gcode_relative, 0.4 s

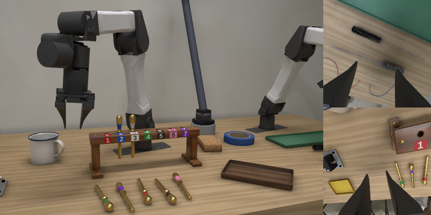R 220 -565 155, 2 -10 -99, 20 98 -10, 34. L 398 292 112, -1 -1 -100, -1 100 -1, 75. Camera 982 -718 348, -87 46 -19, 47 88 1

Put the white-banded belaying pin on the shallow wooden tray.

T1 G91 G1 X8.3 Y63.5 Z41.9 A-9.7 B-8.4 C-10.4 S33.8
T2 G91 G1 X0.0 Y0.1 Z0.0
